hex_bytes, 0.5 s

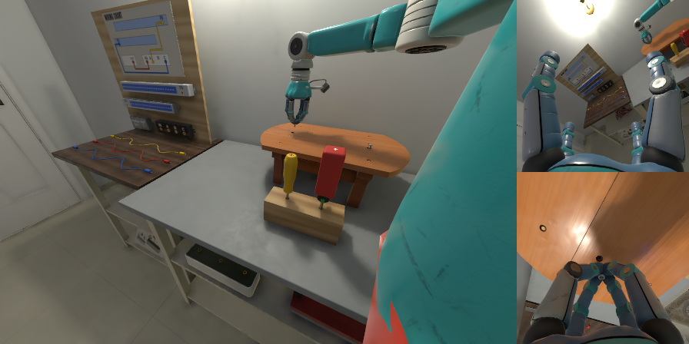R 132 165 619, 0 100 -1, -67 -1 -74, 0, tips 0 -7 122, 6 0 122, 0 5 122, -7 0 122. L -511 -212 -104, 36 7 93, 93 -5 -36, 126, tips 0 73 123, 73 0 123, 0 -73 123, -73 0 123. Base. Head -49 31. Camera 366, 0 52 85, 100 0 0

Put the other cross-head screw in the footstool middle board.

7E07F3890800800800FFF800800800800800800800800800800800800800800800800800800000800800800800800800800800800800800800800800800800800
